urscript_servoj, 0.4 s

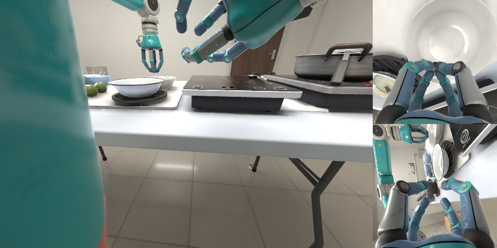R joints 91 16 -72 111 36 -30 -86, 295 242 906, -1 96 -28, -70 -20 -68, 34, tips 0 -24 123, 23 0 123, 0 24 123, -24 0 123. L joints -47 119 41 76 -63 80 48, 405 621 847, 0 0 -100, 56 83 0, 8, tips 0 10 122, 11 0 122, 0 -11 124, -10 0 124. Torso joints 258. Camera 138 71 875, 57 69 -44, 77 -63 0
servoj([1.5870, 0.2784, -1.2548, 1.9450, 0.6351, -0.5178, -1.4941]) # right
rq_move(187) # right
set_thumb([0.000, -0.024, 0.123]) # right
set_index([0.023, 0.000, 0.123]) # right
set_middle([0.000, 0.024, 0.123]) # right
set_ring([-0.024, 0.000, 0.123]) # right
servoj([-0.8260, 2.0720, 0.7228, 1.3199, -1.0939, 1.4021, 0.8361]) # left
rq_move(238) # left
set_thumb([0.000, 0.010, 0.122]) # left
set_index([0.011, 0.000, 0.122]) # left
set_middle([0.000, -0.011, 0.124]) # left
set_ring([-0.010, 0.000, 0.124]) # left
set_torso([0.258])

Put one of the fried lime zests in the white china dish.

servoj([1.5874, 0.2788, -1.2553, 1.9446, 0.6359, -0.5163, -1.4946]) # right
rq_move(186) # right
set_thumb([0.000, -0.023, 0.123]) # right
set_middle([0.000, 0.023, 0.123]) # right
servoj([-0.8450, 2.0965, 0.7122, 1.2856, -1.0748, 1.3815, 0.8360]) # left
rq_move(255) # left
set_thumb([0.000, 0.005, 0.120]) # left
set_index([0.003, 0.000, 0.118]) # left
set_middle([0.000, 0.001, 0.117]) # left
set_ring([0.002, 0.000, 0.117]) # left
